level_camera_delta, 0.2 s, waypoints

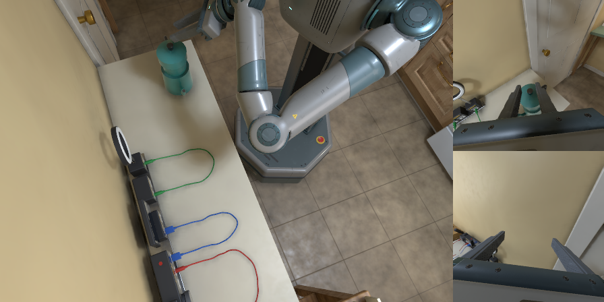R -301 485 730, -63 29 -72, -75 1 66, 128. L -144 765 669, -77 62 14, 18 0 98, 38. Base. Camera 1917, 0 94 35, 100 -1 0

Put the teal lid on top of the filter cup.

R500500500500500500500 L518463498499500499533 B500500500
